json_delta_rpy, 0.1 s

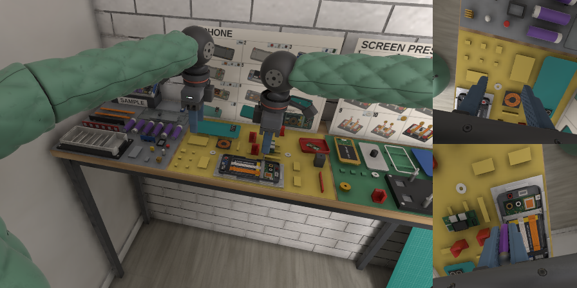R 741 350 68, 0 0 -100, -100 -1 0, 13. L 757 549 97, 0 0 -100, 100 3 0, 51. Camera 190 362 488, 77 17 -62, 24 -97 3

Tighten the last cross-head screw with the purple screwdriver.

{"right": {"position": {"x": 0.3, "y": 0.0, "z": 2.8}, "rotation": {"roll": -0.3, "pitch": 0.3, "yaw": 1.5}, "grip": 0.00}, "left": {"position": {"x": 0.5, "y": 0.0, "z": -0.5}}}
